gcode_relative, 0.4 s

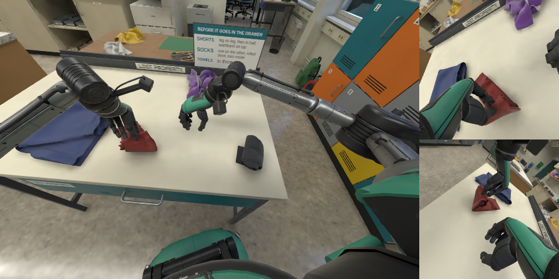R 498 -91 860, -1 0 -100, 47 88 -1, 28, tips 15 25 124, 21 68 126, 4 68 126, -13 69 122, -27 70 109. L 507 104 862, -26 -4 -96, -96 -11 27, 2, tips 16 -35 125, 22 -52 126, 9 -52 126, -13 -47 122, -28 -49 109. Base. Head -17 41. Camera 163 -25 1226, 58 -22 -79, -29 -96 6

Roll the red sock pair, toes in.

T1 G91 G1 X0.0 Y0.0 Z0.0 A0.0 B0.0 C0.0 S27.6
T2 G91 G1 X18.2 Y5.3 Z-3.7 A-1.3 B7.2 C7.8 S0.0
